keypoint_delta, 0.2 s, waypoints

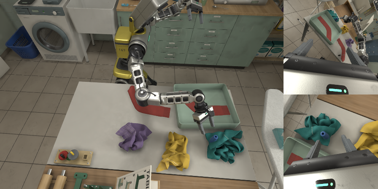R 365 894 436, 37 79 -50, -81 1 -58, 68. L 363 632 1108, 10 57 -81, -81 -43 -40, 110. Base. Camera 1835, -1 80 60, 100 1 0

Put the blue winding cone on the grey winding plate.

R526503512505497507513496497 L500500500 B500500500
